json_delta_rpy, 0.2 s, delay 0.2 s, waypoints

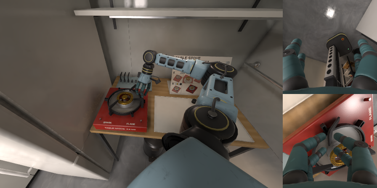R 402 -384 990, -1 33 -94, -14 93 33, 15, tips 19 -15 131, 19 16 131, -19 16 131, -19 -16 131. L 156 459 1133, -5 7 -100, 83 -55 -8, 112, tips 19 66 131, 19 -66 131, -19 -66 131, -19 66 131. Base. Head -47 43. Camera 107 -61 1400, 49 -53 -69, -74 -68 0

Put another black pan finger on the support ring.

{"right": {"position": {"x": 1.1, "y": -7.1, "z": -6.0}, "rotation": {"roll": 12.8, "pitch": 2.1, "yaw": -18.2}, "index": {"index_x": 0.0, "index_y": -0.1, "index_z": 0.0}, "middle": {"middle_x": 0.0, "middle_y": -0.4, "middle_z": 0.3}, "ring": {"ring_x": 0.0, "ring_y": -0.8, "ring_z": -0.7}}, "left": {"position": {"x": -0.2, "y": 0.3, "z": -0.1}, "rotation": {"roll": 0.0, "pitch": -0.1, "yaw": 0.0}}, "base": {"forward": 0.0, "left": -0.2, "turn_left": 0.0}}
